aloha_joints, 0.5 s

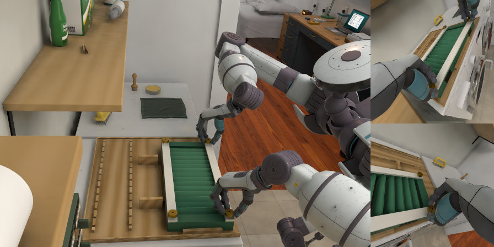R joints 147 48 -99 140 72 -109 127, 569 -165 79, 4 -3 -100, 77 -64 4, 20, tips 21 38 153, 33 79 154, 8 78 153. L joints 133 80 -85 135 86 -60 20, 579 245 80, 3 -1 -100, -78 62 -3, 17, tips 23 -38 153, 33 -74 153, 8 -78 154. Torso joints 265. Base. Camera 873 1059 825, -14 -87 -48, -99 12 7
[2.316, 1.398, -1.476, 2.360, 1.494, -1.054, 0.346, 0.15, 0.023, -0.038, 0.153, 0.033, -0.074, 0.153, 0.008, -0.078, 0.154, 2.563, 0.834, -1.727, 2.450, 1.264, -1.901, 2.221, 0.17, 0.021, 0.038, 0.153, 0.033, 0.079, 0.154, 0.008, 0.078, 0.153, 0.265, 0.000, 0.000, 0.000]

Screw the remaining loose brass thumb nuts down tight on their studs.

[2.238, 1.318, -1.425, 2.125, 2.068, -1.149, -0.658, 0.03, 0.020, -0.045, 0.151, 0.033, -0.075, 0.153, 0.008, -0.074, 0.152, 2.565, 0.834, -1.726, 2.448, 1.266, -1.902, 2.219, 0.04, 0.023, 0.048, 0.151, 0.032, 0.074, 0.153, 0.008, 0.075, 0.152, 0.265, 0.000, 0.000, 0.000]
